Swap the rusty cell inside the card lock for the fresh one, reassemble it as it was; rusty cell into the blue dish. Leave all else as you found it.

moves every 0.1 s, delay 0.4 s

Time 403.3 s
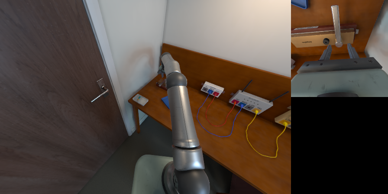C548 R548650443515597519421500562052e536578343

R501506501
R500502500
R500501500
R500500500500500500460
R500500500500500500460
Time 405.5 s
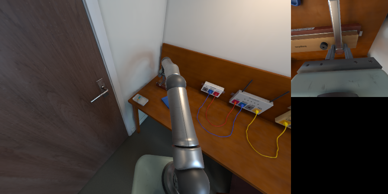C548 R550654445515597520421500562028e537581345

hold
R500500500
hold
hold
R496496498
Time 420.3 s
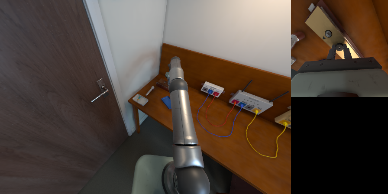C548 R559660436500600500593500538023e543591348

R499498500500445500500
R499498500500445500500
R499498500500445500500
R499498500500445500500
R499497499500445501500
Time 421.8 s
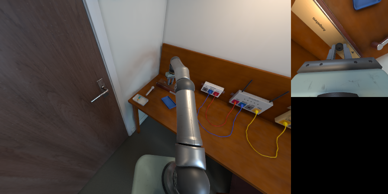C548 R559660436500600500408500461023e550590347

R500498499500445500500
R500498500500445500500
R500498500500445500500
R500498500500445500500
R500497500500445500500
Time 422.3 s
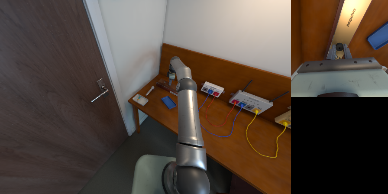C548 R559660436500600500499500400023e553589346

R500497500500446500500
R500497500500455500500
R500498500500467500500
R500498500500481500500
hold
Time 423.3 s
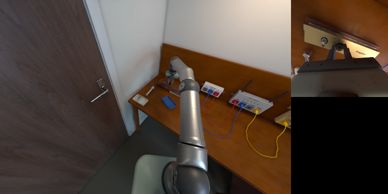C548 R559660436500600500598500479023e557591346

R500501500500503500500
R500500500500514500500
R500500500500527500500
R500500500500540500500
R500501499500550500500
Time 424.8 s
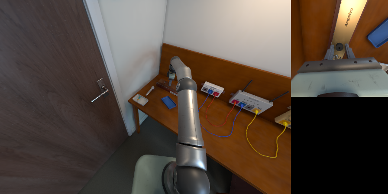C548 R559659436500600500462500408035e553589346

R500500500500555501500
R500500500500555501500
R500500500500555500500
R500500500500555500500
R500500500500555500500
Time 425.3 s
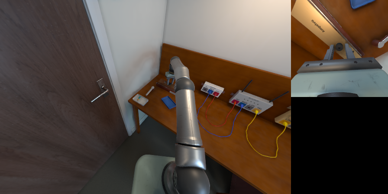C548 R559659436500600500401500488035e550589347

R500500500500555500500
R500500500500555500500
R500500500500555500500
R500500500500555500500
R500500500500555500500
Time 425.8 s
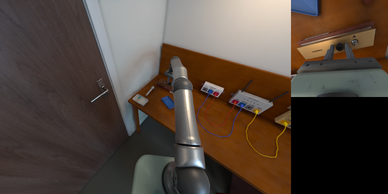C548 R559659436500600500441500580035e547589347

R500501500500555500500
R500501500500555500500
R500500500500555500500
R500500500500554500500
R500501500500545500500
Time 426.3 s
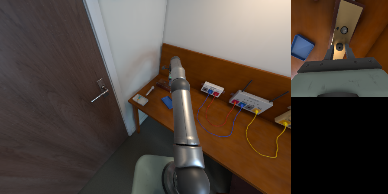C548 R559659436500600500541500591035e545590347

R500501500500533500465
R500500500500518500500
R500499500500506500500
hold
hold
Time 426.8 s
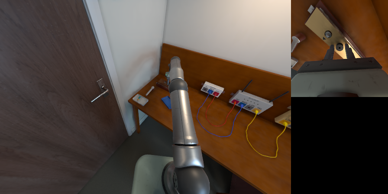C548 R559660436500600500598500520034e543591348

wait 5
R500498500500487500500
R500498500500472500500
R500498500500459500500
R500498500500450500500
R500497500500446500500
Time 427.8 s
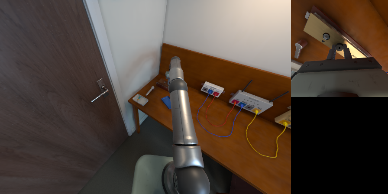C548 R559660436500600500599500512024e543591348

R500497500500445500500
R500497500500444500500
R500497500500444500500
R500497500500445500500
R500497500500445500500
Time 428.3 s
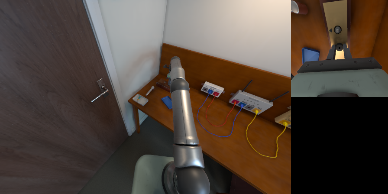C548 R559660436500600500554500584024e544591347

R500496500500445500500
R500496500500445500500
R500496499500445500500
R500496499500445500500
R500496499500445500500
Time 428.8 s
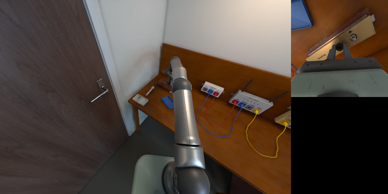C548 R559660436501600500453500588024e547590347

R500496499500445500500
R500496499499445500500
R500496499499445500500
R500496499500445500500
R500496499500445500500
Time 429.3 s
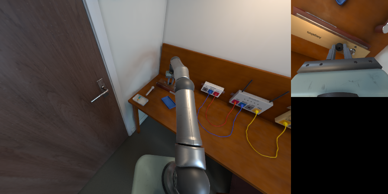C548 R559660436500600500400500502024e549589346

R500496499500445500500
R500496499500445500500
R500496500500445500500
R500496500500445500500
R500496500500445500500
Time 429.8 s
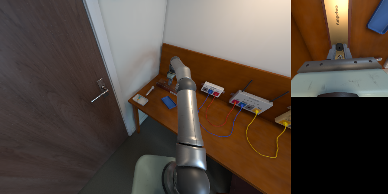C548 R559660436500600500449500414024e552589346

R500496500500445500500
R500496500500445500500
R500496500500446500500
R500496500500455500500
R500496500500466500500
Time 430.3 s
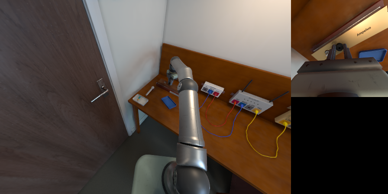C548 R559660436500600500549500413024e554590346

R500496500500481500500
hold
hold
R500496500500501500511
hold
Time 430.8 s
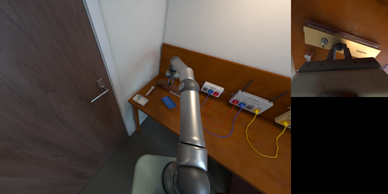C548 R559659436500600500597500477024e556591346

R499501499500502500500
R499504499500513500500
R500501499500527500500
R500500500499541500500
R500501500499550500500
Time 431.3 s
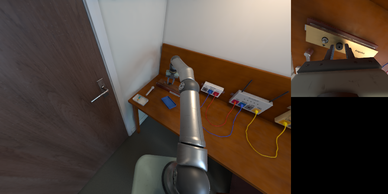C548 R559658436500600500598500478035e556590346

R499501500500554500500
R499500500500555500500
R500500500500555500500
R501501500500555500500
R500500499500555500500
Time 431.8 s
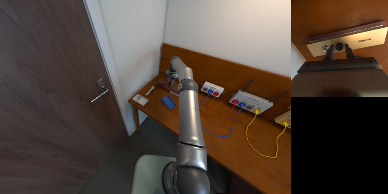C548 R559659436500600500562500421035e555590346

R500500500500555500500
R500499500500555500500
R500500500500556500500
R500500500500556500500
R500500500500555500500
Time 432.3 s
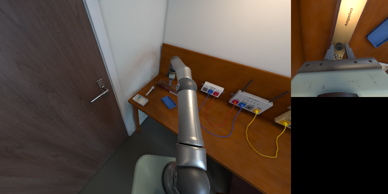C548 R559659436500600500462500408035e553589346

R500500500500555500500
R500500500500555500500
R499501500500555500500
R500500500500555500500
R500500500500555500500
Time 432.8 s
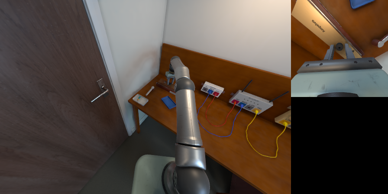C548 R559659436500600500401500488035e550589346

R500500500500555501500
R500500500500555500500
R501500500500555500500
R500500500500555500500
R500500500500555500500
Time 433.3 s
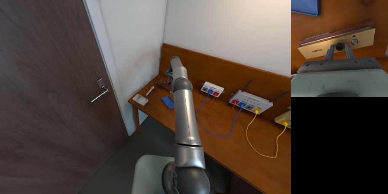C548 R559659436500600500441500581035e547589347

R499501500500555500500
R500501500500555500500
R501500500500555500500
R500500500500553500500
R499500500500544500500
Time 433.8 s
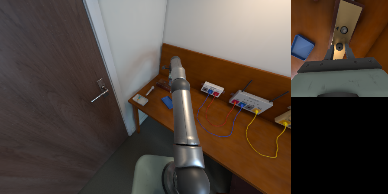C548 R559659436500600500541500591035e545590347

R500500500500534500465
R501500500500519499500
hold
hold
R500500500500500500500
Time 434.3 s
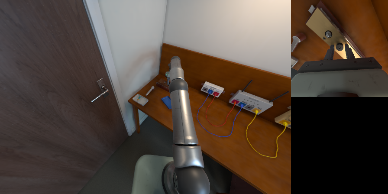C548 R559659436500600500598500520034e543591348

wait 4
R500501500
hold
hold
R500501500500487500500
R500501500500472500500
R500501500500459500500
R500500500500449500500
R500500500500446500500
R500500500500445500500
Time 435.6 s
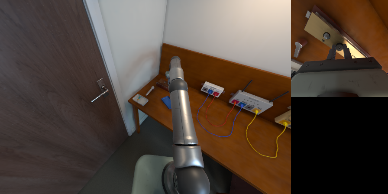C548 R559659436500600500598500518023e543591348

R500499500500445500500
R500499500500445500500
R500499500500445500500
R500498500500445500500
R500498500500445500500
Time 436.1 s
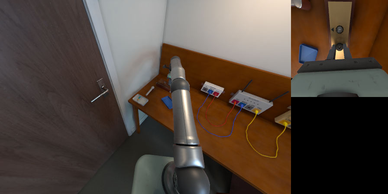C548 R559659436500600500544500590023e545590347

R500498500500445500500
R500498500500445500500
R500498500500445500500
R500498500500445500500
R500498500500445500500
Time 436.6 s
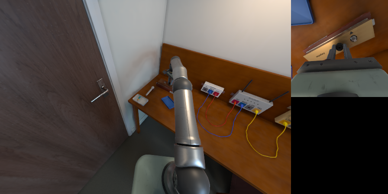C548 R559659436500600500444500583023e547589347

R500498500500444500500
R500498500500444500500
R500498500500445500500
R500498500500445500500
R500498500500445500500
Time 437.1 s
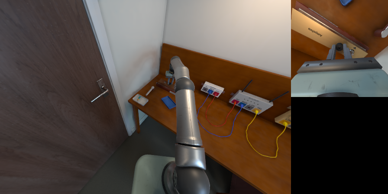C548 R559659436500600500400500492023e550589346

R500498500500445500500
R500498500500445500500
R500498500500445500500
R500498500500445500500
R500498500500445500500
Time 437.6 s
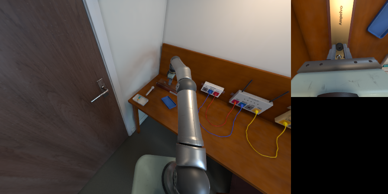C548 R559659436500600500458500409023e552589346

R500498500500445500500
R500498500500446500500
R500501499500455500500
R500502499500466500500
R500500499500482500500
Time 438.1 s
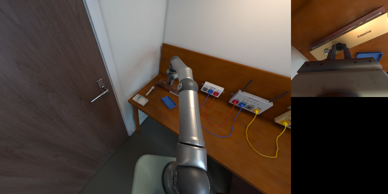C548 R559659436500600500558500419023e555590346

R499501500500494500500
hold
R500500500
R500499500
R500495500
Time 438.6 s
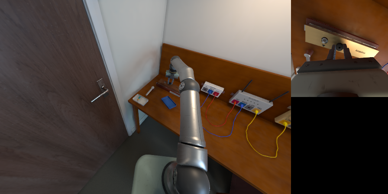C548 R559658436500600500598500478023e556590346

R499490499500501500500
R496487497500504500500
R491487494500508500500
R483491489500517500500
R476495485500526500500
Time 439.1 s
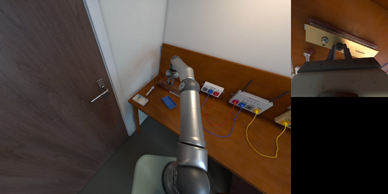C548 R559658436500600500598500479023e556590346

R470499481499533500500
R466504478499537500500
R466509478500538500500e479473489
R470513480500537500500
R478520486500529500500
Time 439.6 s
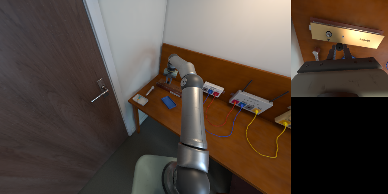C548 R552652431500600500589500455023e555578342

R487525492500520500500
R494529496500510500500
R498530499500503500500
R499526500
R500519500
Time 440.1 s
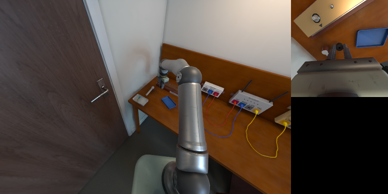C548 R536659421500600500542500409023e545567337

R500512500
R500508500
R500503500
R500502500
hold
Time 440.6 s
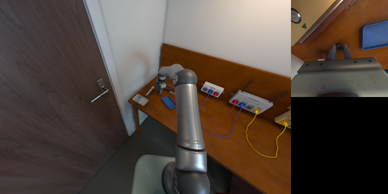C548 R534673420500600500534500406023e544572340

hold
R500502500500500500517
hold
hold
hold
R500496500
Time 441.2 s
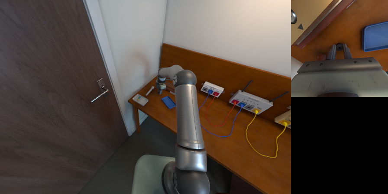C548 R534674420500600500534500406023e544573341

R500490500
R500479500
R500468501
R502464501500503500500
R506467502500507500500
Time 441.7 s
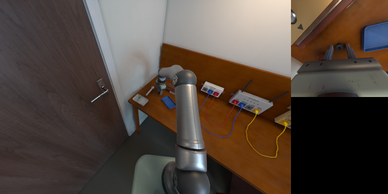C548 R534674420500600500534500406040e544573341

R514474506500516500540
R524481512500527500500
R533489515500534500500
R539495517500538500500
R540499518500539500500
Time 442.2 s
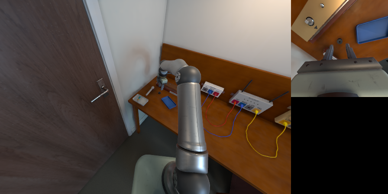C548 R536657421500600500526500403040e544566337

R536503517500536500500
R529508513500528500500
R521512509500518500500
R512518506500510500500
R504523503
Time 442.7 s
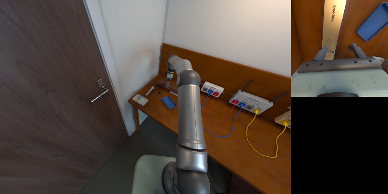C548 R555653429500600500459500409080e548573340

R501522500
R500515500
R500508500500500500500
hold
R500499500500500500460
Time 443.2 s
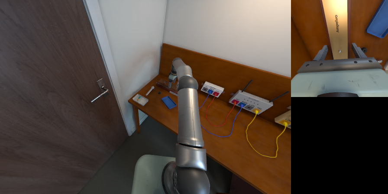C548 R563663433500600500438500422080e552585345

R500499500500500500460
R499500500500500500460
R499500500500500500460
R500500500500500500490
R500500500500500500490
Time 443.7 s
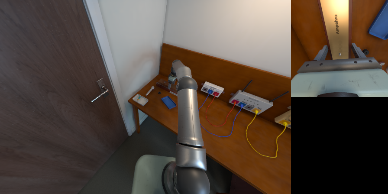C548 R563665433500600500438500422062e552586346

R500500500500500500490
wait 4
R500494500
R500487500
R500479500
R500475500
R500473499
R499475497
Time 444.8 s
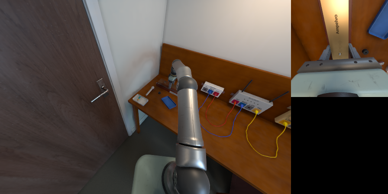C548 R563663433500600500438500422056e552586345

R494482487
R489488475
R485491463
R483494455
R481496452
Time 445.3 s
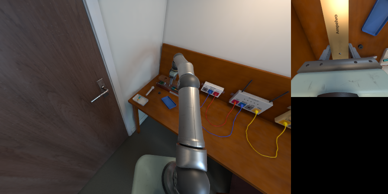C548 R563651432500600500438500422056e552581343

R481499452
R481501452
R481502451
R481503452
R481504452
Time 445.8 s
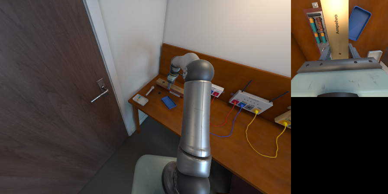C548 R553647410500600501438501422056e548555328

R481506452e488480472
R481509453
R482513455
R484517458
R487522468
